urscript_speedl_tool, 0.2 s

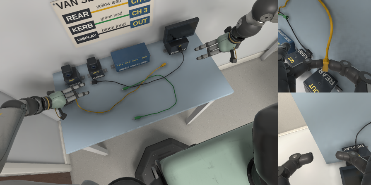R 361 671 508, -3 97 26, -99 0 -13, 41, tips 0 -30 128, 23 100 131, 0 28 131, -23 102 130. L -338 785 325, 51 72 47, -69 67 -28, 6, tips 0 15 128, 23 -76 146, 0 -9 130, -23 -85 143. Base. Camera 824, -2 91 41, 100 3 0

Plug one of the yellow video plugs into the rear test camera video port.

speedl(in_tool([0.000, 0.000, 0.000, 0.00, 0.00, 0.00]), a=5) # right
rq_move(173) # right
set_thumb([0.000, 0.000, 0.000]) # right
set_index([0.000, 0.000, 0.000]) # right
set_middle([0.000, 0.000, 0.000]) # right
set_ring([0.000, 0.000, 0.000]) # right
speedl(in_tool([-0.075, -0.020, 0.022, 0.01, 0.03, 0.03]), a=5) # left
rq_move(255) # left
set_thumb([0.000, 0.000, 0.000]) # left
set_index([0.000, 0.000, 0.000]) # left
set_middle([0.000, 0.000, 0.000]) # left
set_ring([0.000, -0.005, -0.003]) # left
set_base([0.000, 0.000, 0.00])
